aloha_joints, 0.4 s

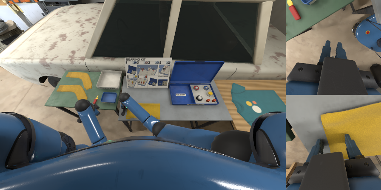R joints -46 20 74 0 -94 48, 412 126 16, 0 0 -100, -4 -100 0, 60. L joints 28 -11 127 0 -106 -70, 352 361 104, 16 8 -98, -66 -74 -16, 18. Torso joints 739. Base. Head 0 60. Camera 97 0 828, 50 0 -87, 0 -100 0
[0.494, -0.192, 2.211, 0.005, -1.843, -1.225, 0.19, -0.801, 0.347, 1.293, -0.001, -1.645, 0.837, 0.64, 0.739, 0.000, 0.000, 0.000, -0.002, 1.048]

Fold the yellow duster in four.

[0.493, -0.190, 2.209, 0.005, -1.843, -1.225, 0.19, -0.799, 0.340, 1.292, -0.006, -1.634, 0.834, 0.51, 0.738, 0.000, 0.000, 0.000, -0.002, 1.048]
